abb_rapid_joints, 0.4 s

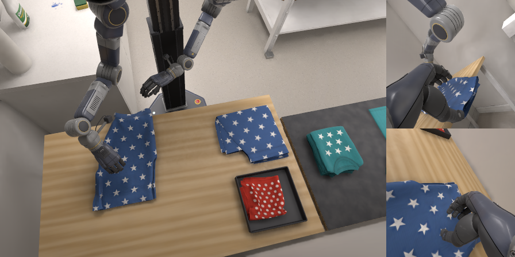R joints 67 22 -40 81 45 -78 -59, 462 -368 888, 1 0 -100, 87 50 0, 36, tips 16 21 124, 21 72 125, 4 72 125, -13 73 122, -28 74 110. L joints -6 -37 -35 86 -61 30 28, 145 -163 870, 30 -63 -71, -25 67 -70, 75, tips 15 -2 124, 21 -92 125, 4 -92 125, -12 -92 122, -28 -94 107. Torso joints 697. Base. Camera 806 -142 1852, -38 13 -92, 29 96 1
T_ROB_R: MoveAbsJ [67.0,21.9,-39.5,81.2,45.3,-77.8,-58.8], vmax, fine, tool0;
T_ROB_R: g_MoveTo 35.7;
T_ROB_R: Set_thumb [15.5,21.4,124.0];
T_ROB_R: Set_index [20.9,72.2,125.3];
T_ROB_R: Set_middle [3.7,72.0,125.4];
T_ROB_R: Set_ring [-12.5,73.0,122.0];
T_ROB_R: Set_little [-27.7,74.0,109.6];
T_ROB_L: MoveAbsJ [-6.0,-36.9,-34.8,86.0,-61.2,29.7,28.1], vmax, fine, tool0;
T_ROB_L: g_MoveTo 75.0;
T_ROB_L: Set_thumb [15.0,-1.9,124.3];
T_ROB_L: Set_index [21.0,-91.7,125.3];
T_ROB_L: Set_middle [3.9,-92.0,125.3];
T_ROB_L: Set_ring [-12.4,-91.7,122.1];
T_ROB_L: Set_little [-27.5,-93.9,107.5];
Set_torso [697.0];
Set_base [0.0,0.0,0.0];

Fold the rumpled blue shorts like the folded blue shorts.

T_ROB_R: MoveAbsJ [67.1,21.8,-39.5,81.3,45.3,-77.9,-58.9], vmax, fine, tool0;
T_ROB_R: g_MoveTo 36.0;
T_ROB_R: Set_thumb [15.4,20.3,124.7];
T_ROB_R: Set_middle [4.5,72.2,125.9];
T_ROB_R: Set_little [-27.7,74.1,109.6];
T_ROB_L: MoveAbsJ [-2.7,-33.1,-37.7,84.5,-61.9,27.5,30.9], vmax, fine, tool0;
T_ROB_L: Set_thumb [15.0,-2.0,124.3];
T_ROB_L: Set_index [21.0,-91.9,125.3];
T_ROB_L: Set_middle [3.9,-92.3,125.3];
T_ROB_L: Set_ring [-12.3,-91.9,122.1];
T_ROB_L: Set_little [-27.5,-94.1,107.5];
Set_base [-23.3,14.2,-1.4];
